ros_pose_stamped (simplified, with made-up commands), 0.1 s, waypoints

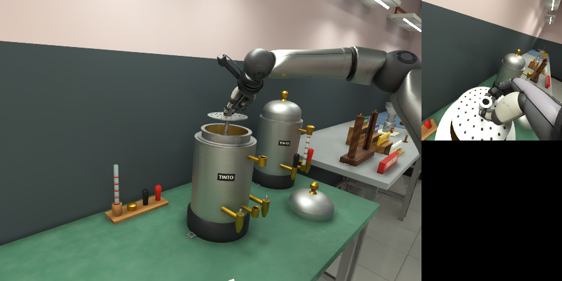R 585 -342 386, 57 -4 -82, -5 -100 1, 19, tips 13 23 104, 20 54 106, 5 54 105, -9 35 47. Base. Camera 279 382 525, 43 -86 -29, -88 -46 7
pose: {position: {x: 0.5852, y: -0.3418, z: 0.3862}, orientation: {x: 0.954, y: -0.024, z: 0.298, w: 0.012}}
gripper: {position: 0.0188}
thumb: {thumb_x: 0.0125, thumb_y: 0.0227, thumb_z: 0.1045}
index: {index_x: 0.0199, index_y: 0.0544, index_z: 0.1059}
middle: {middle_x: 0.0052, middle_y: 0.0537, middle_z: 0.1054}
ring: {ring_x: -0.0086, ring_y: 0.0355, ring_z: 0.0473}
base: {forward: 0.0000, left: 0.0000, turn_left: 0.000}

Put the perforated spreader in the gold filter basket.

pose: {position: {x: 0.5851, y: -0.3411, z: 0.3787}, orientation: {x: 0.949, y: -0.022, z: 0.313, w: 0.018}}
gripper: {position: 0.0044}
thumb: {thumb_x: 0.0135, thumb_y: 0.0322, thumb_z: 0.1024}
index: {index_x: 0.0190, index_y: 0.0486, index_z: 0.1045}
middle: {middle_x: 0.0051, middle_y: 0.0495, middle_z: 0.1040}
ring: {ring_x: -0.0086, ring_y: 0.0351, ring_z: 0.0480}
base: {forward: 0.0002, left: 0.0000, turn_left: 0.000}
